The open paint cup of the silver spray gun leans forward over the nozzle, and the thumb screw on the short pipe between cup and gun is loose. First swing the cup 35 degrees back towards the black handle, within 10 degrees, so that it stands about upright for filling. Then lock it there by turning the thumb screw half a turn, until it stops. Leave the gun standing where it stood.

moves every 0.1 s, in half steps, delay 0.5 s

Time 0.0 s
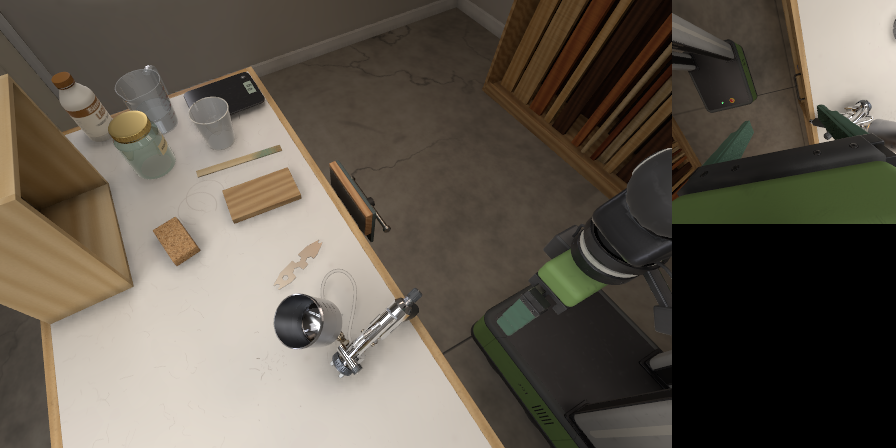C558 R568625292500600500411500454110e592558300

hold
R488500498497492503500
R470500495492478505500
R455498493486466509500
R446496494483460511500
R442496495484458513500
R439494496485458516500
R439492498485460518500
R437490497484460519500
R437488501486460520500
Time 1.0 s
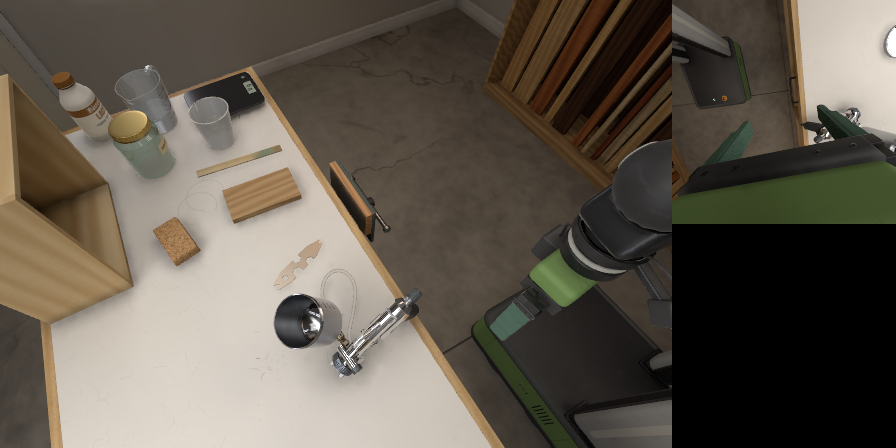C558 R563625291497600495418495443110e589558301

R437488501489460524500
R436486505491460524500
R436484505491462524500
R434482509492462527500
R434482511492464527500
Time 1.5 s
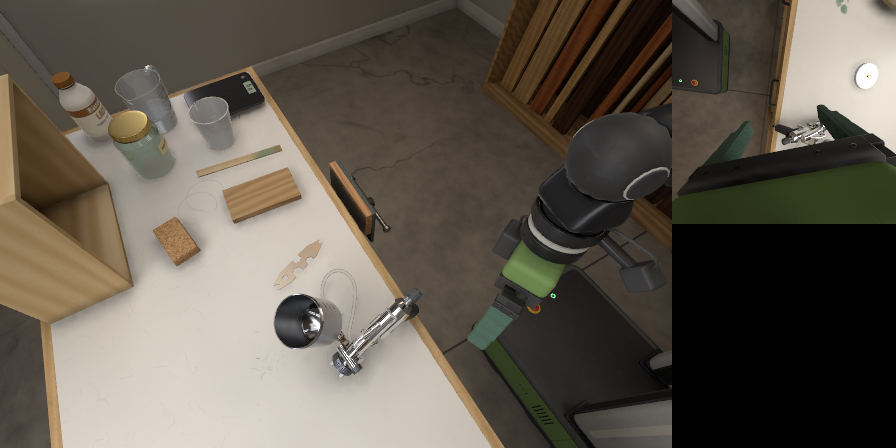C558 R550624291489598482439479423110e583558308

R433480513493464529500
R431478516495464530500
R431476518498466533500
R432476521498466533500
R430474524500468534500
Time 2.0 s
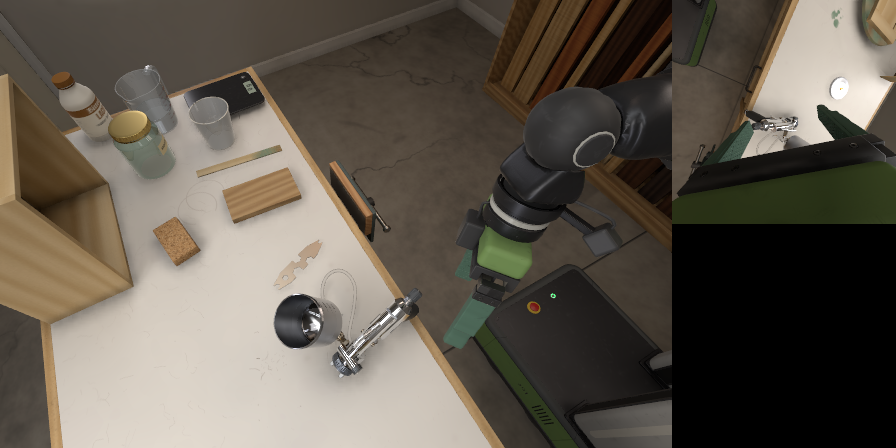C558 R537621292480593471468465412110e576558315

R430472526501468537500
R430470531503470537500
R431470533504472538500
R432468536504472538500
R432468538506474539500
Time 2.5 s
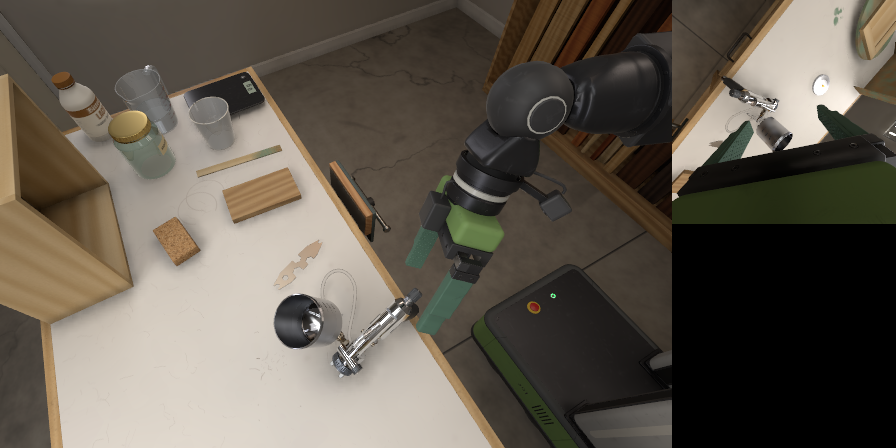C558 R523616295469587461500459409110e570558322

R432466542508476540500
R432466547510476540500
R434464549512478541500
R435464552514480540500
R433464556514482540500
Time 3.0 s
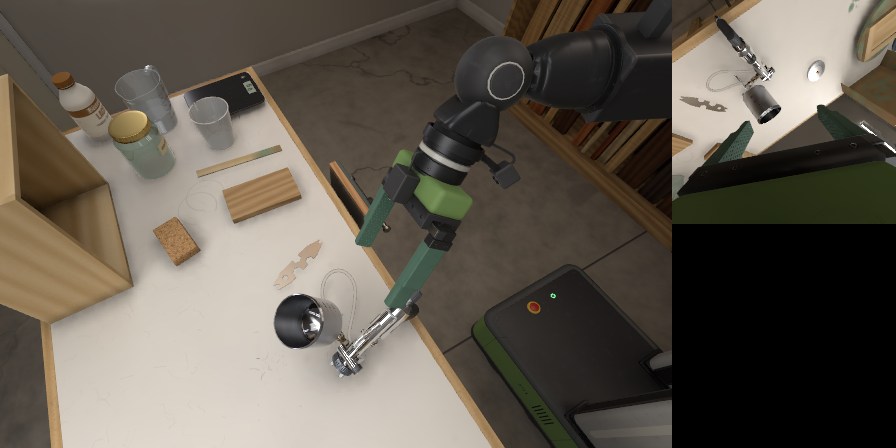C558 R509610301456578455529465411110e564558331

R434462558516482541500
R449468549515486534500
R469480531
hold
hold
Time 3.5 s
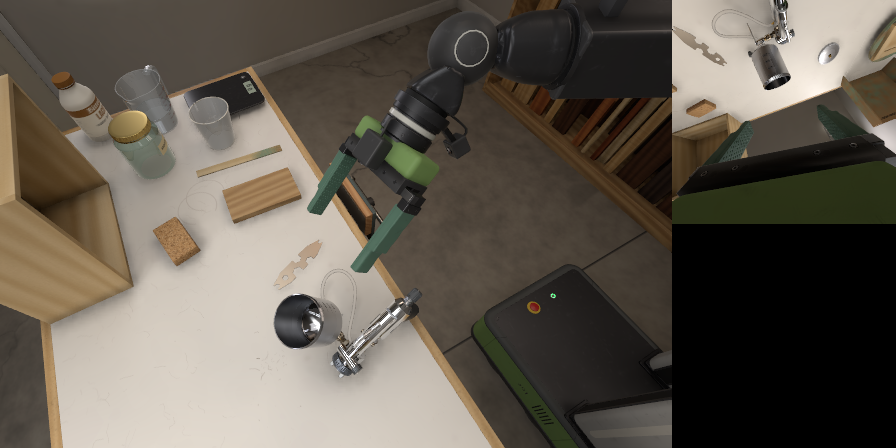C558 R495603311443568453551484416110e558558341

hold
hold
R500504500
R500514500e503516499
R500530500e502532501
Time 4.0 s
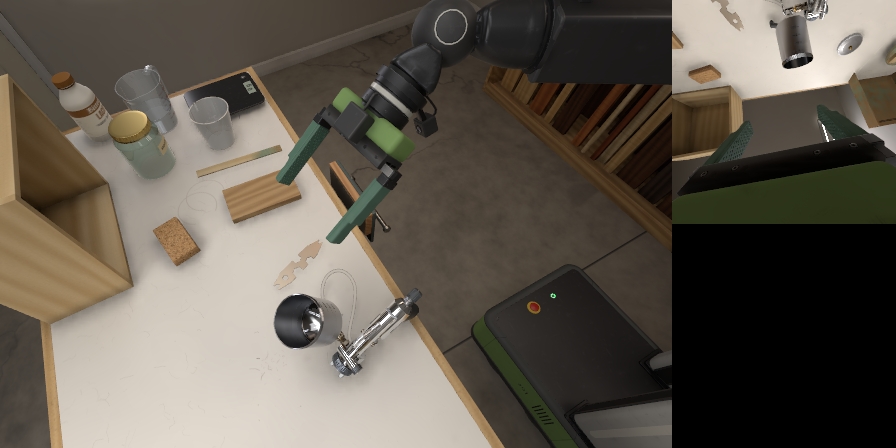C558 R487599319436561453559500419110e555558348

R500548500e499544497
R500564500e497554497
R500572500e495558496
R500570500e497558497
R500566500e498558499
R500564500e500558500
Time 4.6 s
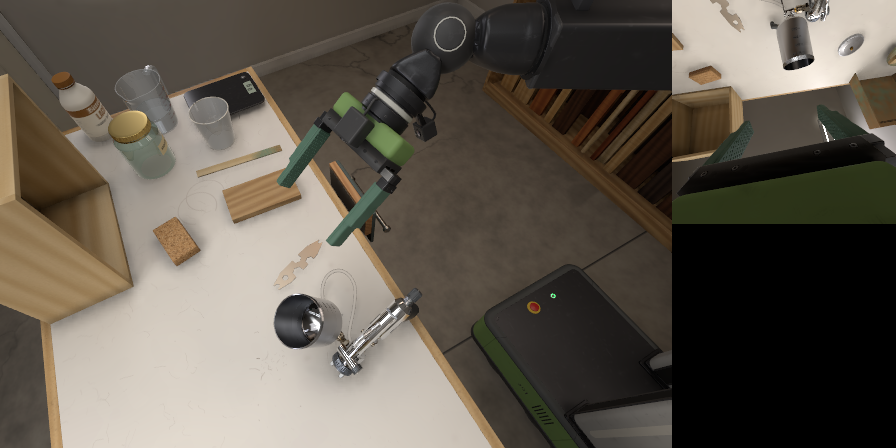C558 R487602319436561453559500419110e555560348

R500564500e500558500
R500564500e500558500
R500560500e502558501
R502550501e506558502
R501534503e505542504
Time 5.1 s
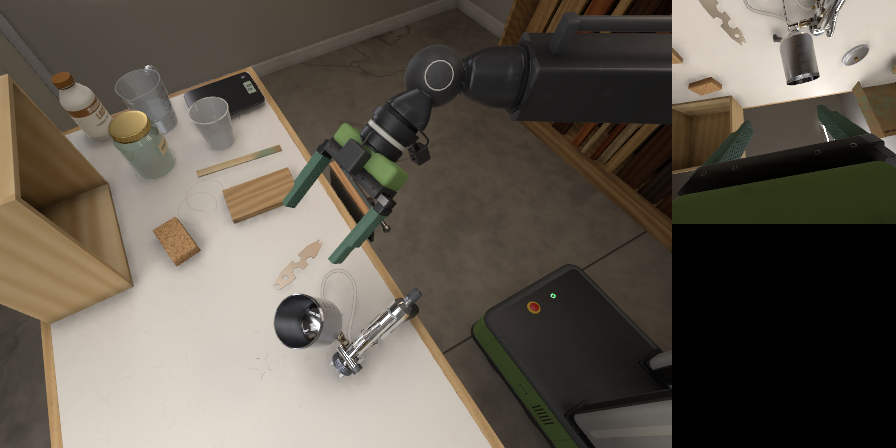C558 R487615318437562454559500419110e554572348

hold
hold
R500500500
hold
hold
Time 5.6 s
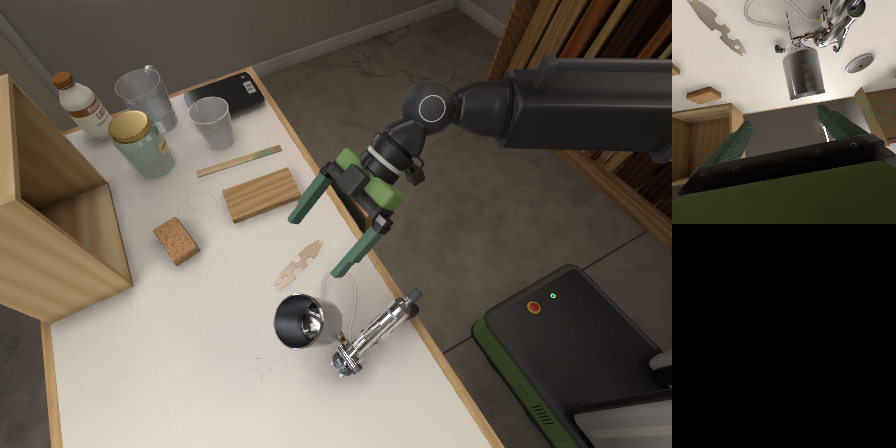C558 R487626318436561453559500419110e555584348

R478508485501500496500
R458514469505500493500
R440520455505500491500
R436526454509500488500
R440536455513500484500
R448548463518500477500
R464552475519502473500
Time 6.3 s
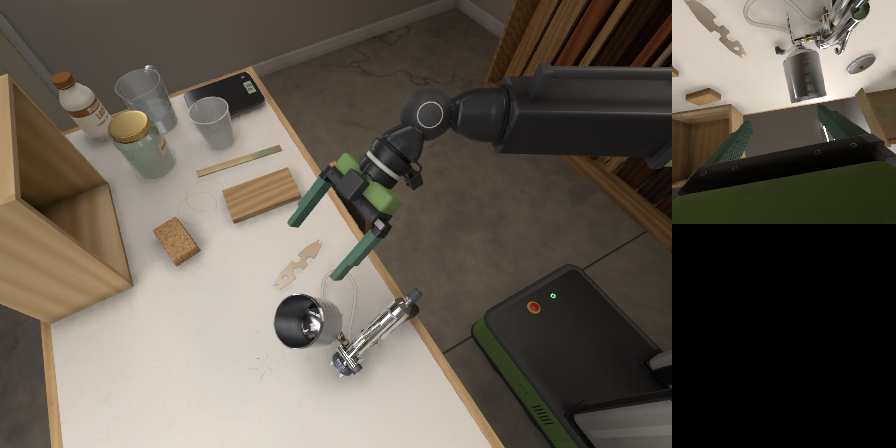C558 R486628318436562454559500419110e554587348

R483550489518502475500
R500538500516500481500
R509524505511500487500
R513512510
R518502514501500498500
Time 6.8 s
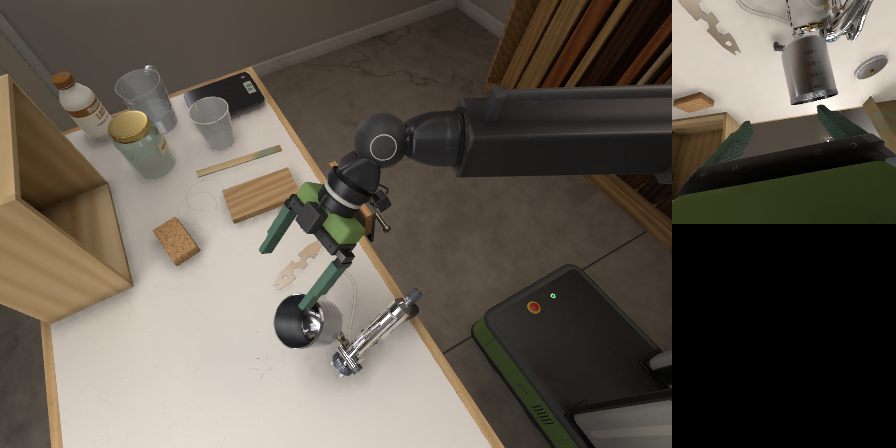C558 R474635308444572459559500419110e538587337

R522498519
R529496524497500503500
R531496525
R533496526
R534498524
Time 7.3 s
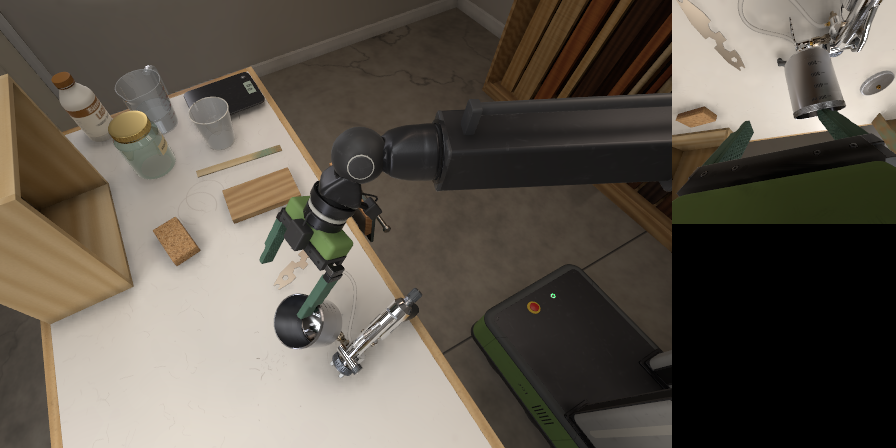C558 R474641308452581466559500419110e530587332

R535500526
R535502526
R535504526503498499500
R534506524503498497500
R532508523504500495500
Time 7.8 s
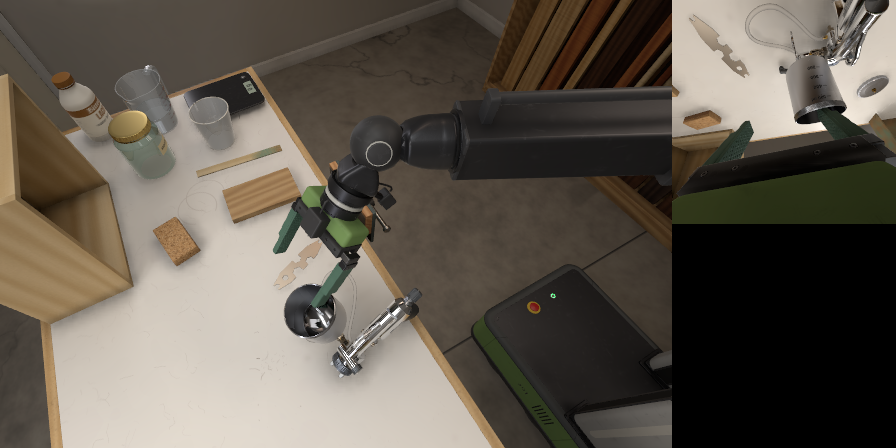C558 R480640313451580465558500419110e537587336

R528508522504500495500
R525506518504500495500
R515496512499500502500
R507482505493500508500
R507462505483500521500
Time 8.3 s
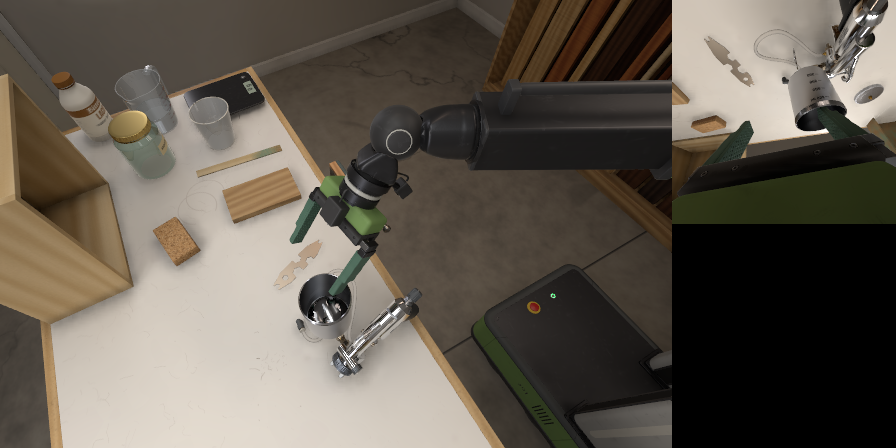C558 R487641318452580465559500419110e543587341

R512446509478500528500
R512452509482500525500
hold
R501486503
hold
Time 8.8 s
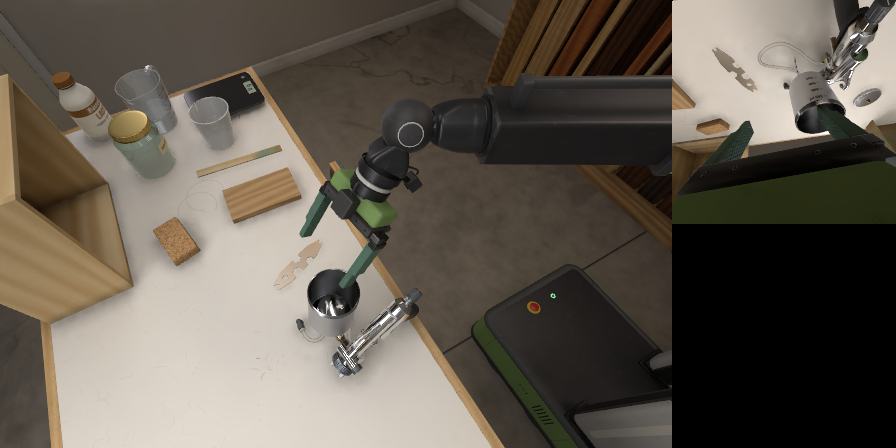C558 R490640321451580465559500419110e548587343

hold
hold
R488506536512510502500
R478512573525520503500
R471512602532526506500
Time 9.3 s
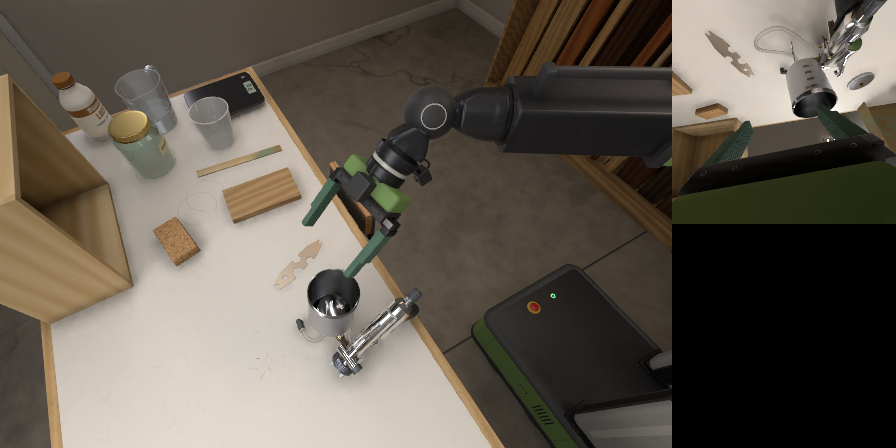C558 R492634322441569458559500419110e556587348

R470508611535528509500
R470500615536528512500
R471492618537528514500
R471480618538528517500
R471468618540526520500
R474458612539524522500
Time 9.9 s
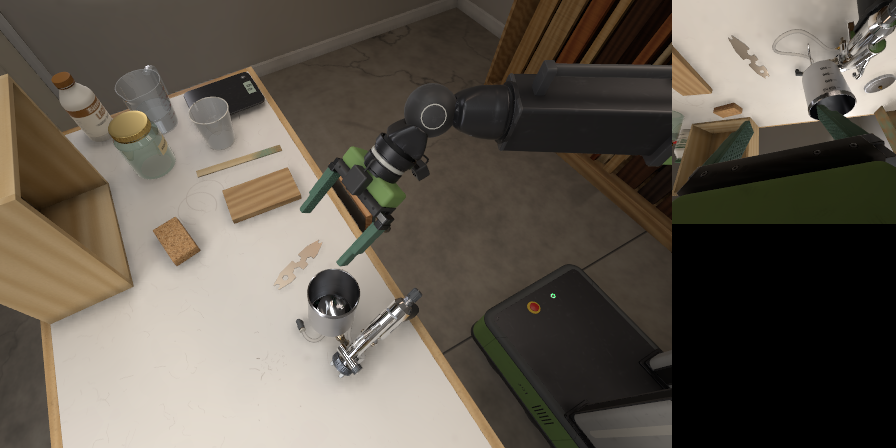C558 R489635331437572469552509415110e556587349

R473450608538522523500
R475442598538518523500
R476434589537516525500
R477424581539512528500
R478416573540510529500
